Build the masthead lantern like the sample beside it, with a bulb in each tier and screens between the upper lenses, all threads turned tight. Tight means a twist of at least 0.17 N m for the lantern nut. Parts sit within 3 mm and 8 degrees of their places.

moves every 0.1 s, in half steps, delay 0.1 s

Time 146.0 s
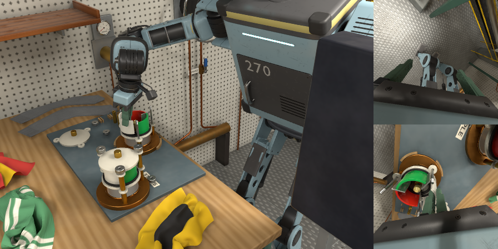C531 R448641493481598505470499405006e449597566 L594698452475596515412471537110e665637495

R507506505
R506508503
R504510503
R502510500
R500508500
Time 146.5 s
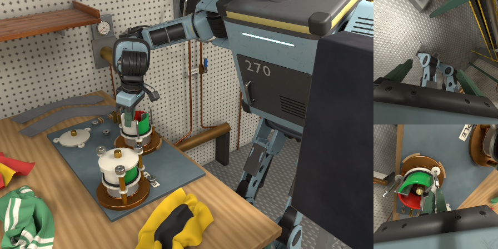C531 R450643494481598505470500405006e449598567 L594698452475596515412471537110e665637495

hold
hold
R500500500500500500510
R500500500500500500509
hold
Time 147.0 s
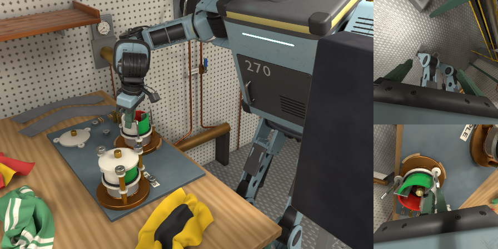C531 R450644495482598505470500405014e450598567 L594698452475596515412471537110e665637495

hold
R500498500
R500484500
R497464504500502500500
R493440519500508498500e494466513
R486426538499512494500e494444538
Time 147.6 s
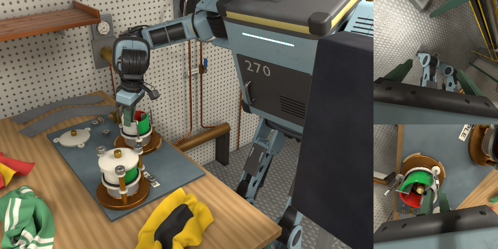C531 R450640495481598505470499405015e449597567 L594698452475596515412471537110e665637495

R474440567496520489500e505444574
R466470590494528485513
R465502598492532483500
R468528592492530485500
R473552575494522489500
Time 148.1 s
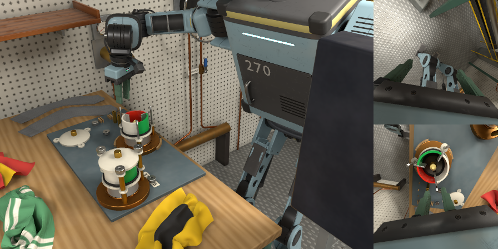C531 R444629513493600504451500413028e453585587 L594698453475596515412471537110e665637495

R480570554495516493500
R489578531497510495500
R494578515
R497560504
R500540500500500500500
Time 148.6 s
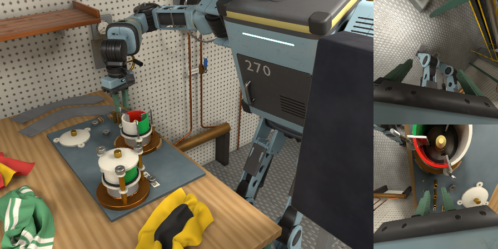C531 R439647526500600500439500420028e459584600 L594698453475596515412471537110e665637495

R502518500
R502506500
R500500500
hold
hold
R500514500
